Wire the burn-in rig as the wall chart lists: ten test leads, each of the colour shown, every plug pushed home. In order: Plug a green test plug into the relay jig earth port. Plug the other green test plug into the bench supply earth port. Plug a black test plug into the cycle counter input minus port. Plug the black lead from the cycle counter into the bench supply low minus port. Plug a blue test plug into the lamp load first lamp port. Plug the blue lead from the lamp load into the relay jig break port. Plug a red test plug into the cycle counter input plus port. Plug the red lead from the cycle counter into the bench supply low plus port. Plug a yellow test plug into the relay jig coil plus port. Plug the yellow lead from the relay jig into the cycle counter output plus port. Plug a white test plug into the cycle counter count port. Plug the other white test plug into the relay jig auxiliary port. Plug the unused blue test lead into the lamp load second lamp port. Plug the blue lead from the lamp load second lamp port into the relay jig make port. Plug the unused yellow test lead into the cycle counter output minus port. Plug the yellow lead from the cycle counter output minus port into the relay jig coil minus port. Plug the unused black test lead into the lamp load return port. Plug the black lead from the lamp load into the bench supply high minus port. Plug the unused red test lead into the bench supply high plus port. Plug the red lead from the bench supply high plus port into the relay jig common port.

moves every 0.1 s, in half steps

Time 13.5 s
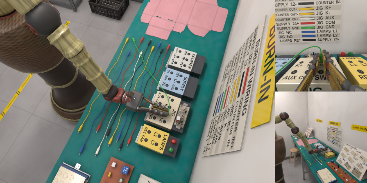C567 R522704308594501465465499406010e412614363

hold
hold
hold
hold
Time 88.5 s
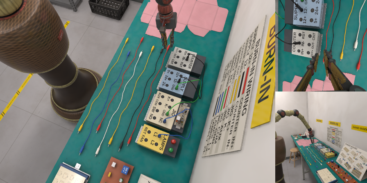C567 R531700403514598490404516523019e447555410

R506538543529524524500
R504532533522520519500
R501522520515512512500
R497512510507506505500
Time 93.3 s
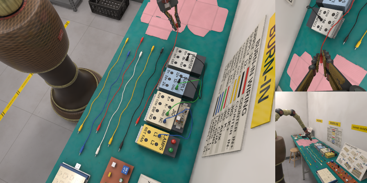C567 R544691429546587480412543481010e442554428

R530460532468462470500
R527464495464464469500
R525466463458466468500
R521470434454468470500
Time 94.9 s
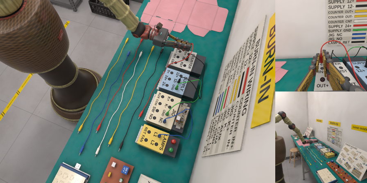C567 R556696395593504463463500407010e429607416

R509508489
Re496526497
R501498496
hold
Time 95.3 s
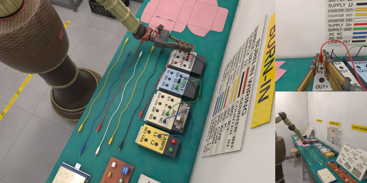C567 R557697394593504464464500407010e428611415

hold
hold
hold
hold
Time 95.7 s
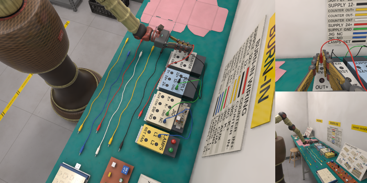C567 R557697394593504464464500407010e428611415

hold
hold
hold
R496506497496500499500
R494514497494500497500
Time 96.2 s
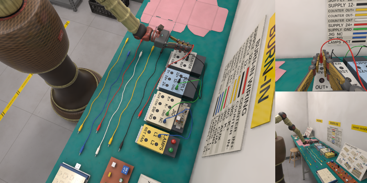C567 R557697394593503463463499407010e429612415

R494514499
R498506500e522506503
R498502500
R496506499500500502500
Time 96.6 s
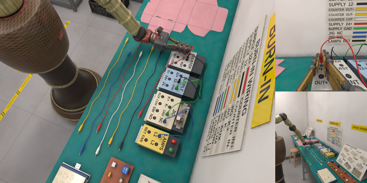C567 R557701394593502463463498407010e431614415

R496510499
R494512497501500504500
R494516497
R494516499501500504500
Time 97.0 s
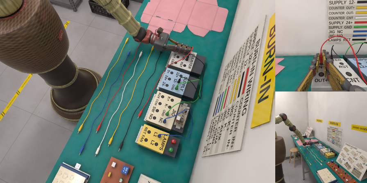C567 R557702394593503463463498407010e431615415

R492518499501500506500
R492520499503500506500
R492522499
R490522499
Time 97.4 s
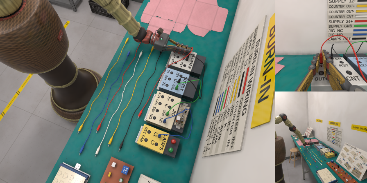C567 R557704394593503463463498407010e432616415

R492512499501500504500
R492508499500500502500
R494502497500500500500
R496498497500500500500
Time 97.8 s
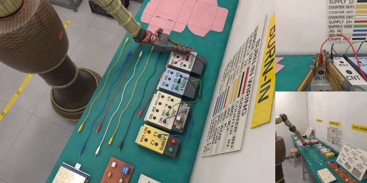C567 R557704394593502463463498407010e432617415

R496496497
hold
hold
R496496497500500500510
R496496497500500500509
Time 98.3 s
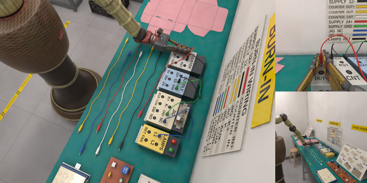C567 R557704394593502463463498407010e432617415

hold
hold
hold
hold
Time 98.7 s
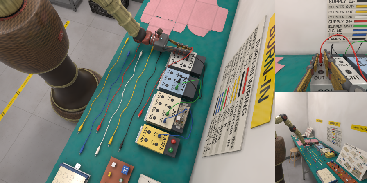C567 R557704393593502463463498407019e431616415

hold
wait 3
R490494501
R481490506
R466476512
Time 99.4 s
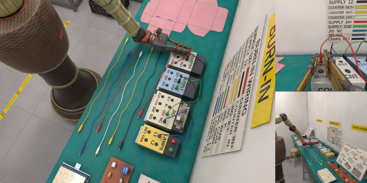C567 R555703394593502463463498407019e431615416

R452462514502500498500
R442448509512502498500
R442444496527504497500
R449448477547506496500
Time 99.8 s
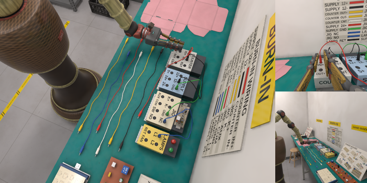C567 R544694396593505463463507408019e426600417

R455464458567510495500
R459474442582514493500
R462482435588520491500
R463484431590528492500
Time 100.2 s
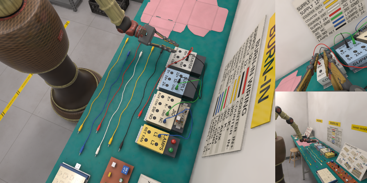C567 R535689386590522463457556429019e420583411

R463486431590534494500
R463488429584540493500
R461494426578548492500
R460498424572558491500
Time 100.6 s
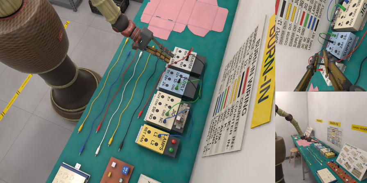C567 R527687371581542458450586489019e415570404

R458502424566566492500
R459504426558572489500
R459504426552576485500
R457506426551576480500
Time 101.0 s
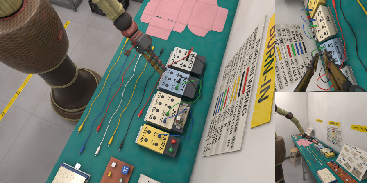C567 R519688355561557445469581549019e415564401

R457506428551574478500
R457508430555574479500
R459506430557574477500
R461506430557576477500
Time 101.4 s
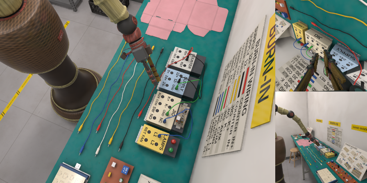C567 R509691339538574445524550583019e418558391

R462508433555578479500
R464510437551580480500
R465512441549582482500
R468516449546584484500
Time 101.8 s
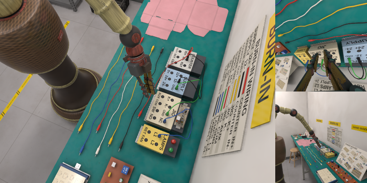C567 R503694327523587456570517570019e423554381

R473518458544584486500
R474524466542584489500
R478524471539586491500
R481526473537588495500
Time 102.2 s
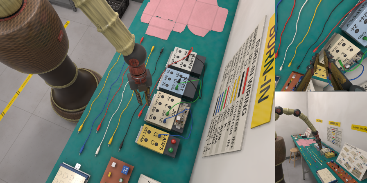C567 R498699318509597476599495516019e427556368

R481526475534584498500
R484526482528572502500
R486524486520558505500
R491518493512536504500
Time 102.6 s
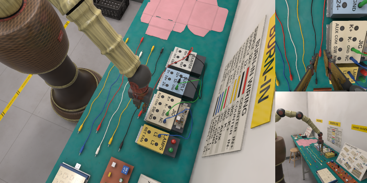C567 R495705313500600494592498461019e429565358

R494512497506518503500
R496502499500508500500
hold
R498496502
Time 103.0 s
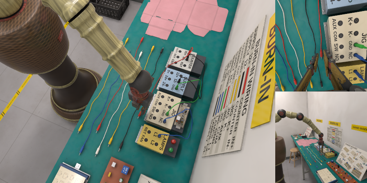C567 R494707313498600497588500453019e429568357

hold
hold
hold
R499494504
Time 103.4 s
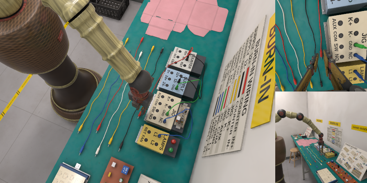C567 R494708313498600496588500453019e429568357

R499494506
hold
hold
hold
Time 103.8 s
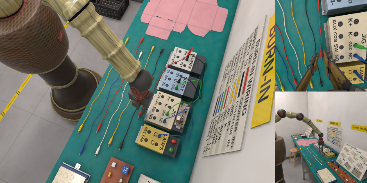C567 R495707313498600496589500453019e429568357

R498508502
R497522504
R497536504502498500500
R500540502
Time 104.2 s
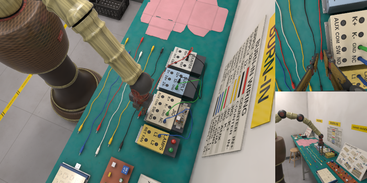C567 R495714313498600497589500454019e430572356

R500534502
R497522504
R497510504
R498504502
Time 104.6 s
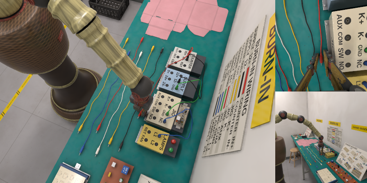C567 R495718313498600497589500454019e431577356

hold
R498502502
hold
R496502503500500502481
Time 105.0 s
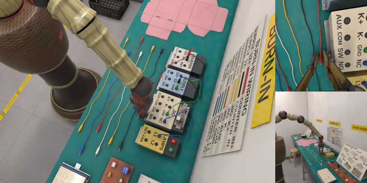C567 R495718313499600497589500454019e431577355

hold
R496502503
hold
hold
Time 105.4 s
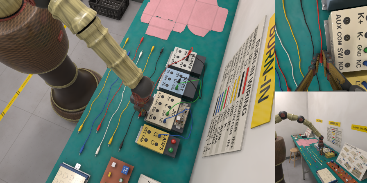C567 R495719313498600497589500454011e432577356

hold
hold
hold
hold
hold
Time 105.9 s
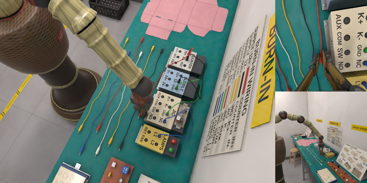C567 R496719313498600497589500454010e432577356

R494488503500500500500
R496470503
R505440505501504494500
R513416510501506490500
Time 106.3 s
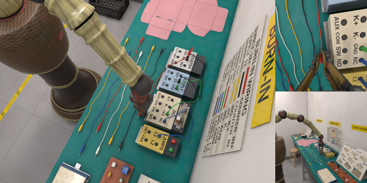C567 R496713313500600497588499453010e430572356

R516396516502510484500
R521384521505514480500
R525380523507516477500
R529380526507516475500
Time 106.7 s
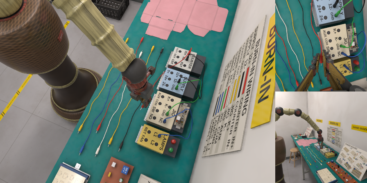C567 R500690317515599499583487445010e424552360

R529380526509518475500
R529378526509518475500
R529378526512516473500
R529380528512516473500
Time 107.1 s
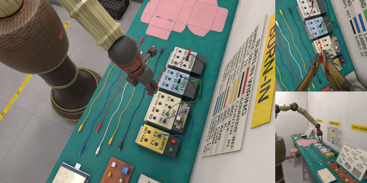C567 R506665323533594501571476434010e414534366

R533380528512518471500
R538384533514518470500
R546388536516520468500
R553394539519522464500
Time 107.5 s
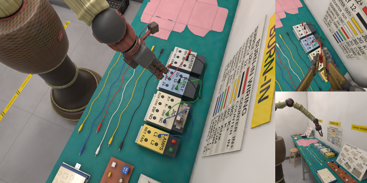C567 R515641329553584504555469422010e404523372

R561398542521522462500
R565400545523522461500
R571406540524522459500
R576418532523520461500
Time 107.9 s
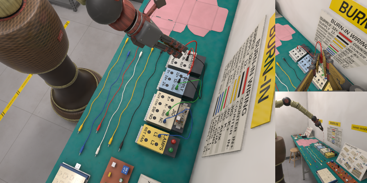C567 R529620338575566505532470410010e399521379

R585438515519522462500
R597458499517524462500
R605482484515524462500
R606500476513522463500
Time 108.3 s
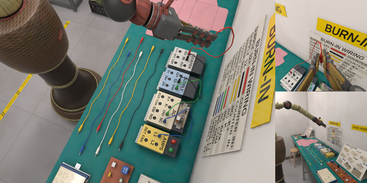C567 R552611337591541498508479403010e406539380

R592526476511520465500
R571548481510518469500
R543574492510512473500
R526594501509508477500
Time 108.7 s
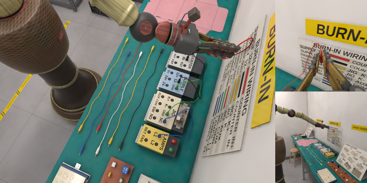C567 R566621334597525492496485401010e412560379

R514610504511504479500
R509618505511504481500
R507622505509502481500
R505620509508502483500
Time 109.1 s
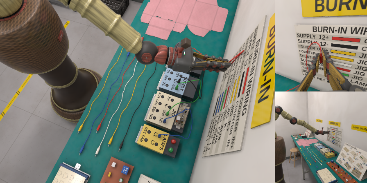C567 R570645334599512491492494401010e417585378

R495612520508502485500
R483600534508502487500
R463582554
R445564565503500496500
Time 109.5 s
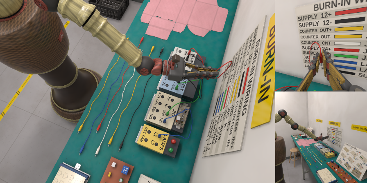C567 R567668340599505491491500400010e419602380

R426542569
R414528569
R407520562
R410524553
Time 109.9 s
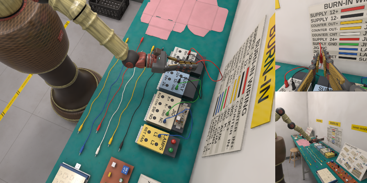C567 R550675354599504490490500400010e410599387

R428540539
R452558528
R474582515
R498574502
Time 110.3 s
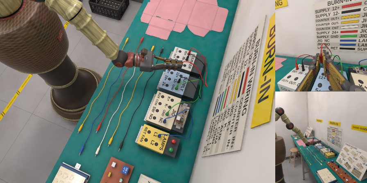C567 R539687360599504491491500400010e408603388

R513554494
R515536492
R513516494
R508504497
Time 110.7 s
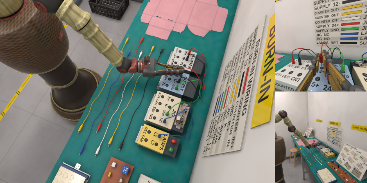C567 R543697359600504491491500400010e412612387

R504498499
hold
hold
Re548478484
Re548478484
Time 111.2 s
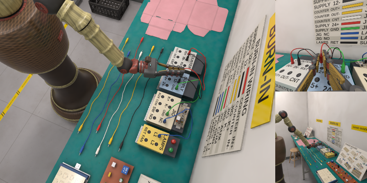C567 R543697359599504491491500400010e412612387

Re548478484
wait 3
R496504499496500497500
R496512501495500495500
R496512501496500497500e523514495
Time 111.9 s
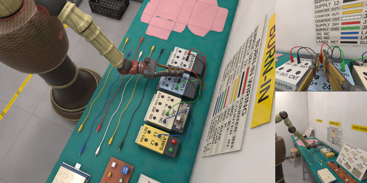C567 R543700359600502491491498400010e413615386

R498506500
R498502500e521500495
R496508501
R496510501500500502500e517504496
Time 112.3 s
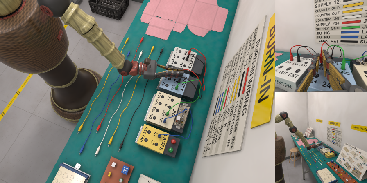C567 R543701359600502491491498400010e416615385

R496514499499500504500e515504496
R494516499
R494518499499502504500
R492518499499502506500e510502499
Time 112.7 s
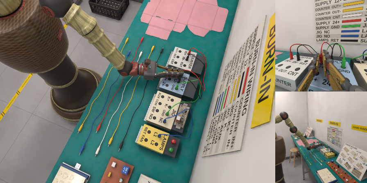C567 R543702359600502491491497400010e418615385

R492520501501500508500
R492522499501500508500
R492522501
R492512501499502504500
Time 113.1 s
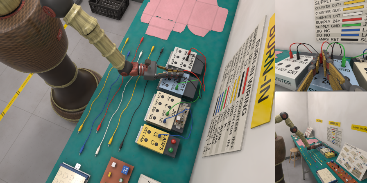C567 R543704359600503491491497400010e419615384

R494508499500500502500
R494502499500500500500e492512503
R496498499500500500500e487514504
R496496499
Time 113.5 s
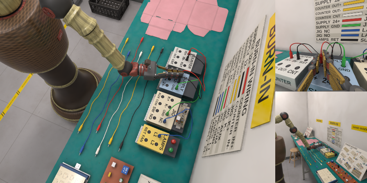C567 R543704359600502491491497400010e417616385

hold
hold
R496496499500500498510
R496496499500500500509
